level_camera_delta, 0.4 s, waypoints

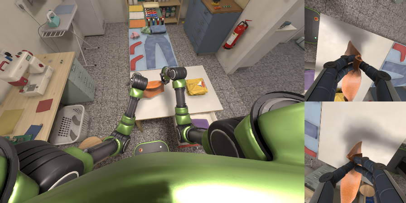R 88 645 511, -10 97 22, 51 24 -82, 0, tips 0 -9 144, 12 5 146, -12 5 145. L -99 644 457, -3 97 24, -32 -24 92, 0, tips 0 11 146, 12 -7 147, -12 -6 147. Base. Head -9 63. Camera 1743, 0 89 45, 100 0 0

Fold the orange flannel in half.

R501498500500500500500t500525485i500479488m500483491 L500498500499501500500t500470482i500523487m500523487 B500499500
